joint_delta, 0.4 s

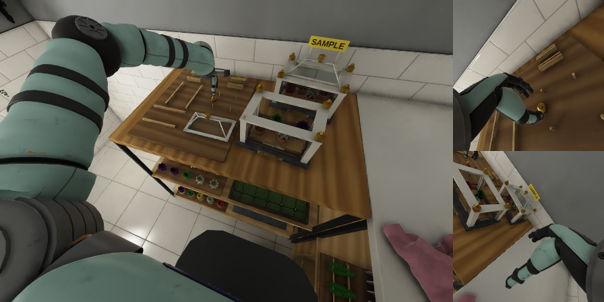R joints -32 113 66 122 120 -77 58, 427 -300 287, 0 0 -100, 98 20 0, 81, tips 13 -10 103, 18 89 104, 3 90 105. L joints 108 53 -122 67 97 -45 80, 697 305 76, 0 -1 -100, -94 -34 0, 40, tips 13 -13 104, 21 -66 105, 6 -66 105. Torso joints 205. Base. Head 20 47. Camera 156 27 494, 50 23 -83, 34 -94 -6

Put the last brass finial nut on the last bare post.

R500500500500501499500500t500500500i500500500 L489488492475499486537499t500500500i500499500m500500500 B500500500 E499500
